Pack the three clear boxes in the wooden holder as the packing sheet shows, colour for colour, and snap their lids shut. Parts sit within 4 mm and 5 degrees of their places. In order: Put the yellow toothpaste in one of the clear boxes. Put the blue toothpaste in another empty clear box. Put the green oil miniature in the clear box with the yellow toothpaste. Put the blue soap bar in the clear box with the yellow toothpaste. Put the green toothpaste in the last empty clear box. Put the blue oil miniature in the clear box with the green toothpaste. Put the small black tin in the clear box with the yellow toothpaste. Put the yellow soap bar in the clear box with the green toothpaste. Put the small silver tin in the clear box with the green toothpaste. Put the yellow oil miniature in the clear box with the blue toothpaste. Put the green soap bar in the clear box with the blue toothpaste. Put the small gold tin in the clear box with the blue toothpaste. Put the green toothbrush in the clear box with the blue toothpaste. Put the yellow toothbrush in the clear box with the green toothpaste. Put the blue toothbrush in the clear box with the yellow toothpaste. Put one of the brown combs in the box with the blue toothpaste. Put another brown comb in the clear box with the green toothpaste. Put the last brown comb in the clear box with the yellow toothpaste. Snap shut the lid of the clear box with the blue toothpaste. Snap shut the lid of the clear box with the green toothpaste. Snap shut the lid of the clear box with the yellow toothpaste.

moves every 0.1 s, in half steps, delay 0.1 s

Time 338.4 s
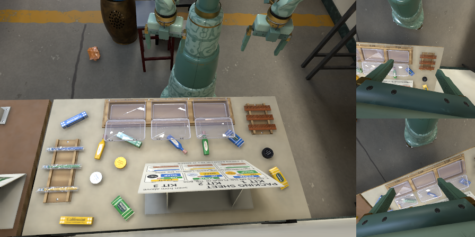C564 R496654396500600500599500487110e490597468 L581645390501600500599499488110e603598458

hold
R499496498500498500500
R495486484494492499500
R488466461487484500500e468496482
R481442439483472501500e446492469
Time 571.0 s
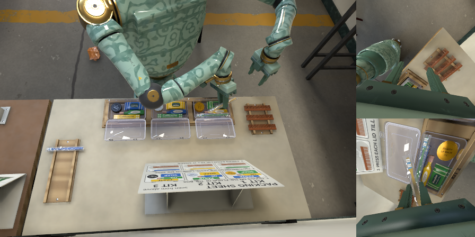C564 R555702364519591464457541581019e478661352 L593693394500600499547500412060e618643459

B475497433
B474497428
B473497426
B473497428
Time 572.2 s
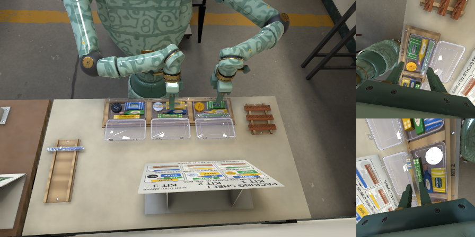C564 R503702362502591459496541591019e430661382 L551693372500600500505500400060e603643423

hold
hold
hold
hold
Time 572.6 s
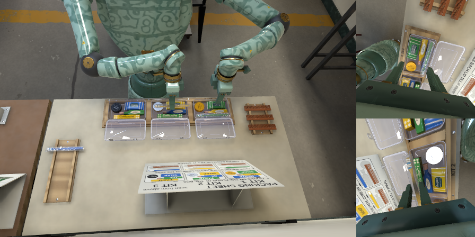C564 R503702362502591459496541591019e431661382 L551693373500600500505500400060e603643423

R495510496
R491520494
R492520493
R495514496
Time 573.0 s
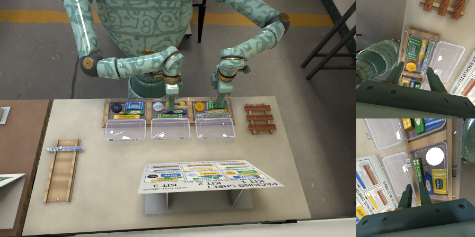C564 R502705361502591459496541591019e429662382 L551693373500600500505500400060e603643423

hold
hold
hold
R500500500
hold
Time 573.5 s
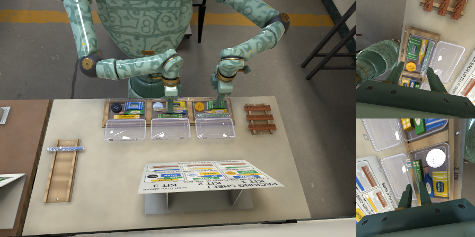C564 R502707360502591459495541591019e429663382 L551693372500600500505500400060e603643423

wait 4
R498498501
R497498502
hold
hold
hold
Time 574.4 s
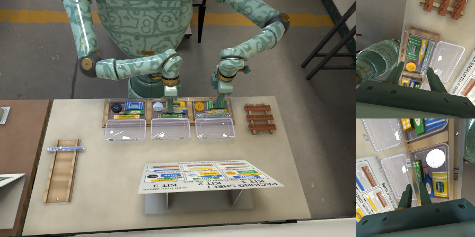C564 R502706360502591459495541591019e428663382 L551693372500600500505500400060e603643423

R502518499501502502500
R500536497
R499538496
R499528496
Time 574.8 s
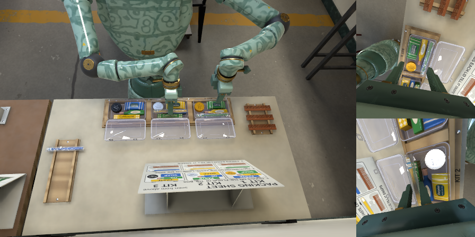C564 R502712360501592460496540592019e429665384 L551693372500600500505500400060e603643423

R500520497500502500500
R500510500500502500510
R500502500500500500505
hold
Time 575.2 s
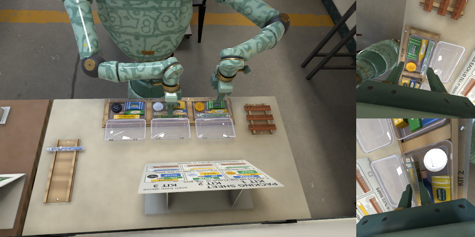C564 R502715359501592460496540592019e429666384 L551693372500600500505500400060e603643423

hold
hold
hold
hold
hold
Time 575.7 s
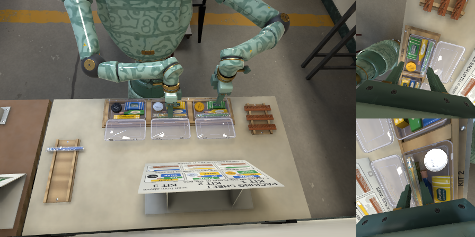C564 R502715359501592460496540592024e429666384 L551693372500600500505500400060e603643423

R499496498
R500488500
R500478503
R499484506
R500494503
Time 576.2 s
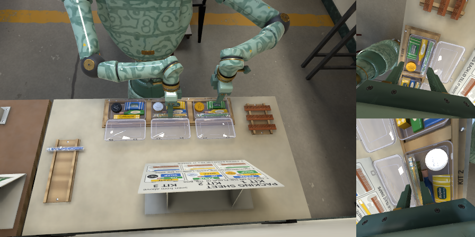C564 R502712359501592460496540592024e429665384 L551693372500600500505500400060e603643423

hold
hold
R500492500
R493484498
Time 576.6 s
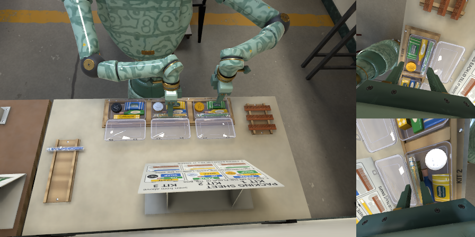C564 R502711359501592460496540592024e429665383 L551693372500600500505500400060e603643423

R459476486504500499500
R420474471507500500500
R398476462510500500500
R395482462511500501512
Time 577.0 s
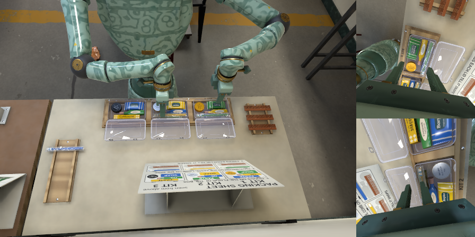C564 R488706354501593464496536593024e415663380 L551693372499600500505500400060e603643423

R395488462511500501500
R394494460513500500500
R394498460513500500500
R394500460511500501500
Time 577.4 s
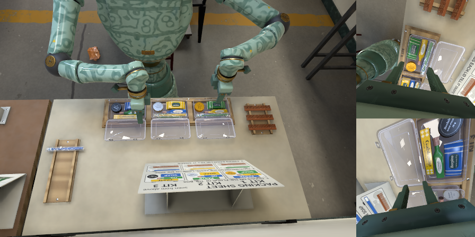C564 R466705346502596473496527596036e396660381 L551693372499600500505500400060e603643423

R395500462512500503500
R396500463512500503500
R395500462511500501500
R395500462511500501500
